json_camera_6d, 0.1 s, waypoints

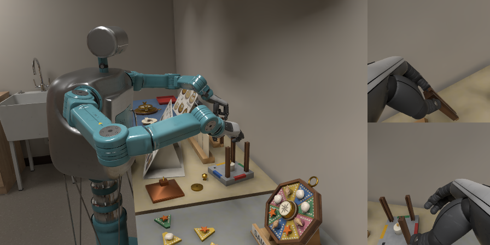R 152 58 1060, -6 45 89, 99 -7 10, 52, tips 16 13 124, 21 80 125, 4 80 125. L 191 -10 1439, 10 98 16, -94 14 -31, 2, tips 16 -35 124, 16 -60 125, 6 -44 66. Base. Camera 648, -4 -95 -32
{"right": {"position": [0.152, 0.058, 1.060], "rotation": [-0.107, -0.889, 0.445, 0.992, -0.068, 0.103], "gripper": 0.052, "thumb": [0.016, 0.013, 0.124], "index": [0.021, 0.080, 0.125], "middle": [0.004, 0.080, 0.125]}, "left": {"position": [0.191, -0.010, 1.439], "rotation": [0.327, 0.116, -0.938, -0.940, 0.141, -0.310], "gripper": 0.002, "thumb": [0.016, -0.035, 0.124], "index": [0.016, -0.060, 0.125], "middle": [0.006, -0.044, 0.066]}, "base": [0.000, 0.000, 0.000]}

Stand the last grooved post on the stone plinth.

{"right": {"position": [0.152, 0.058, 1.059], "rotation": [-0.107, -0.890, 0.444, 0.992, -0.068, 0.103], "gripper": 0.052, "thumb": [0.016, 0.012, 0.124], "index": [0.021, 0.080, 0.125], "middle": [0.004, 0.081, 0.125]}, "left": {"position": [0.179, 0.009, 1.381], "rotation": [0.359, 0.111, -0.927, -0.928, 0.151, -0.341], "gripper": 0.000, "thumb": [0.019, -0.057, 0.115], "index": [0.019, -0.039, 0.116], "middle": [0.006, -0.044, 0.066]}, "base": [-0.001, 0.000, 0.000]}
